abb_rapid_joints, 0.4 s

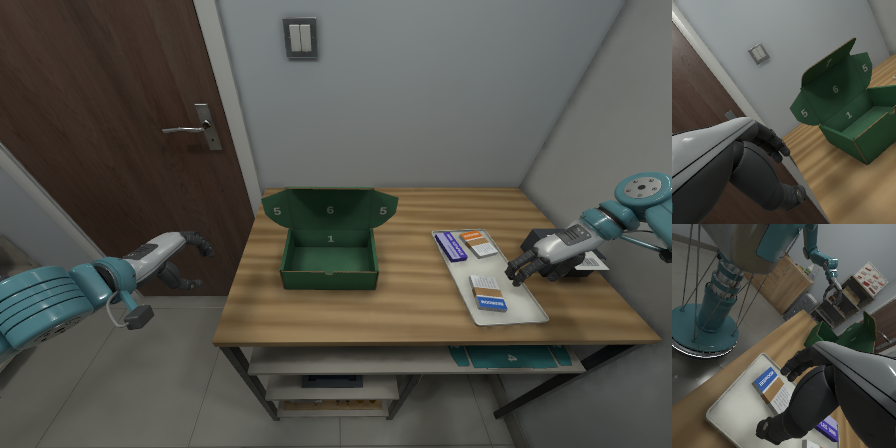R joints 56 58 -35 63 101 -99 -95, 474 -441 99, 0 0 -100, -5 100 0, 69, tips 15 4 124, 21 88 125, 4 88 125. L joints 21 68 -25 133 29 -47 56, 487 248 153, 34 -24 -91, -92 13 -37, 46, tips 15 -17 124, 21 -77 126, 4 -78 125. Torso joints 268. Base. Head -2 42. Camera 166 -3 550, 74 -3 -67, -4 -100 0
T_ROB_R: MoveAbsJ [56.2,57.9,-35.0,63.0,100.6,-98.9,-94.9], vmax, fine, tool0;
T_ROB_R: g_MoveTo 69.0;
T_ROB_R: Set_thumb [15.0,4.4,124.3];
T_ROB_R: Set_index [20.8,88.4,125.3];
T_ROB_R: Set_middle [4.3,88.5,125.1];
T_ROB_L: MoveAbsJ [21.2,67.8,-25.1,133.3,28.9,-47.2,55.9], vmax, fine, tool0;
T_ROB_L: g_MoveTo 46.1;
T_ROB_L: Set_thumb [15.3,-16.6,123.9];
T_ROB_L: Set_index [21.1,-77.3,125.6];
T_ROB_L: Set_middle [3.9,-78.1,125.2];
Set_torso [268.3];
Set_base [0.0,0.0,0.0];
Set_head [-2.2,42.2];

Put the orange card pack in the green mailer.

T_ROB_R: MoveAbsJ [56.1,58.0,-34.9,63.4,100.7,-98.9,-94.6], vmax, fine, tool0;
T_ROB_R: g_MoveTo 68.9;
T_ROB_R: Set_thumb [15.3,4.2,124.3];
T_ROB_R: Set_index [20.7,88.6,125.3];
T_ROB_R: Set_middle [4.4,89.4,125.0];
T_ROB_L: MoveAbsJ [20.9,68.2,-24.9,133.3,28.9,-47.0,56.1], vmax, fine, tool0;
T_ROB_L: g_MoveTo 46.0;
T_ROB_L: Set_thumb [15.4,-16.7,123.9];
T_ROB_L: Set_index [21.0,-77.9,125.2];
T_ROB_L: Set_middle [4.6,-78.3,125.2];
Set_base [85.9,-56.6,6.1];
